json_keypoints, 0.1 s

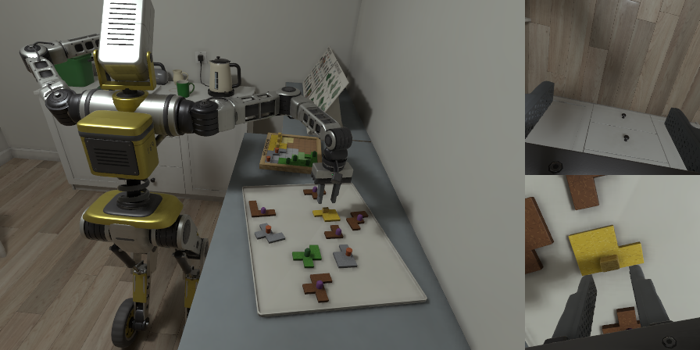R -33 -616 63, 0 0 -100, -23 97 0, 34. L 469 254 195, 0 0 -100, 0 100 0, 110. Base. Camera -833 -462 644, 84 5 -54, 9 -99 4
{"right": {"points": [-32.9, -616.5, 182.6, -26.6, -642.6, 62.6, -39.0, -590.2, 62.6]}, "left": {"points": [468.9, 253.7, 314.8, 468.9, 318.6, 194.7, 469.0, 188.6, 194.8]}, "base": [0.0, 0.0, 0.000]}

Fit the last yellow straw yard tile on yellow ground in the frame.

{"right": {"points": [-36.9, -617.3, 178.3, -31.1, -643.9, 58.3, -43.4, -591.5, 58.2]}, "left": {"points": [469.1, 253.8, 314.6, 469.2, 318.7, 194.6, 469.2, 188.7, 194.6]}, "base": [-0.1, 0.0, 0.000]}
